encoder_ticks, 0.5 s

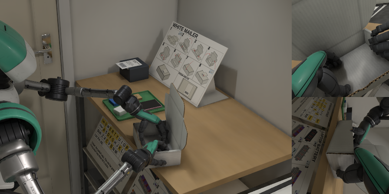R joints 23 50 -11 113 71 -41 -73, 592 -223 847, 77 -3 -64, 18 97 18, 5, tips 14 45 123, 21 64 125, 4 66 124, -12 69 121, -27 70 109. L joints 74 16 -62 84 43 -64 47, 617 -79 839, -3 -28 -96, -95 29 -5, 63, tips 17 -10 124, 21 -87 125, 4 -88 125, -13 -91 121, -27 -89 109. Torso joints 166. Base. Camera -12 -1390 1834, 36 80 -48, 92 -40 2
2306,2617,1919,3336,2850,1581,1219,5,14,45,123,21,64,125,4,66,124,-12,69,121,-27,70,109,2887,2228,1346,3002,2541,1317,2577,63,17,-10,124,21,-87,125,4,-88,125,-13,-91,121,-27,-89,109,166,0,0,2048

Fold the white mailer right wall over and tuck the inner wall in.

2308,2623,1922,3341,2860,1576,1215,0,17,60,117,21,59,123,4,59,121,-12,66,121,-27,69,109,2891,2224,1349,2999,2559,1315,2558,67,15,-6,124,21,-87,125,4,-88,125,-13,-88,122,-28,-91,108,166,0,0,2048
